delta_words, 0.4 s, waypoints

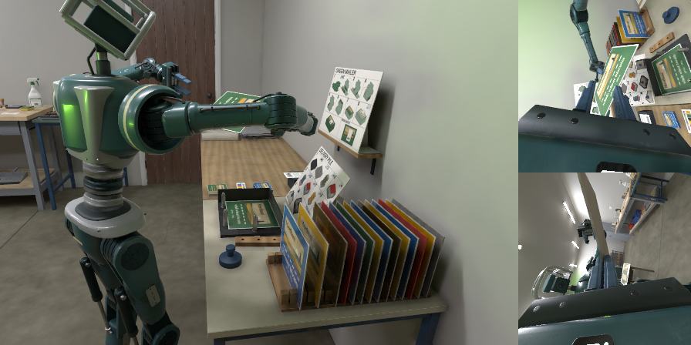R -10 209 1192, -89 -6 44, 12 92 37, 2. L -271 129 1280, 81 30 -51, -14 93 33, 33. Base. Camera 651, 1 34 94, 100 -4 0

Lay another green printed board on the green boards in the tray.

R left 32 up 9 away 36 tipnear 2 ccw 5 tipleft 13 close 2 L right 0 B500500500
